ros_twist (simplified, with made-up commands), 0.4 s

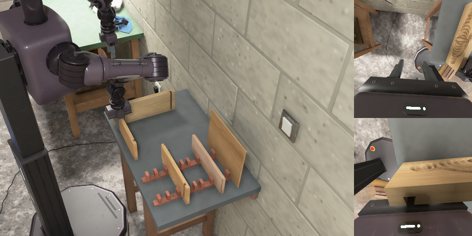R 305 -32 27, 0 -1 -100, 98 -22 0, 14. L 435 235 240, 0 0 -100, -22 -98 0, 50. Base. Camera -290 -1264 1286, 45 59 -67, 80 -60 0

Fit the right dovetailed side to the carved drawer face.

right_twist: {linear: {x: 0.000, y: 0.000, z: -0.002}, angular: {x: 0.01, y: 0.00, z: -0.01}}
right_gripper: {position: 0.040}
left_twist: {linear: {x: 0.000, y: 0.000, z: 0.000}, angular: {x: 0.00, y: 0.00, z: 0.00}}
left_gripper: {position: 0.050}
cmd_vel: {linear: {x: 0.000, y: 0.000}, angular: {z: 0.000}}
